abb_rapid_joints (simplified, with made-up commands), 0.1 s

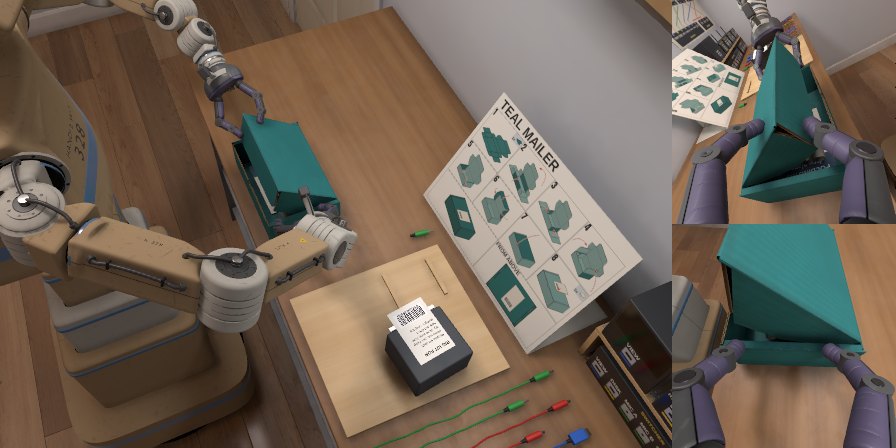R joints 86 46 -113 79 -28 38 137, 444 -198 830, 1 75 -66, 100 -1 0, 79, tips 0 -48 146, 0 47 146. L joints 53 40 -71 97 -28 14 110, 418 31 886, 15 -93 -34, -87 4 -48, 37, tips 0 27 146, 0 -26 146. Torso joints 459. Base. Camera 224 -897 1910, 21 50 -84, 91 -40 -1
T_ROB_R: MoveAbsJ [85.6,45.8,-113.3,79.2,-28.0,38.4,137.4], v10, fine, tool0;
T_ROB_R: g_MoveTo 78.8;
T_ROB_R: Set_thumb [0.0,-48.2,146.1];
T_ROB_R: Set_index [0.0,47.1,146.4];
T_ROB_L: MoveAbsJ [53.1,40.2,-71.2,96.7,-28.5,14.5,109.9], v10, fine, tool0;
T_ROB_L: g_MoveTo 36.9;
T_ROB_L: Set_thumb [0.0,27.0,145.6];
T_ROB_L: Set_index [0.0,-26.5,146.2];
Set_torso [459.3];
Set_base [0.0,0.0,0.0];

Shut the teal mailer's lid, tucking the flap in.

T_ROB_R: MoveAbsJ [84.9,44.9,-113.7,78.4,-27.9,37.9,137.0], v60, fine, tool0;
T_ROB_R: g_MoveTo 79.7;
T_ROB_R: Set_thumb [0.0,-44.9,145.9];
T_ROB_R: Set_index [0.0,51.0,146.8];
T_ROB_L: MoveAbsJ [52.0,40.7,-73.1,96.5,-26.3,14.9,100.2], v100, fine, tool0;
T_ROB_L: g_MoveTo 21.8;
T_ROB_L: Set_thumb [0.0,23.0,144.6];
T_ROB_L: Set_index [0.0,-20.0,144.7];
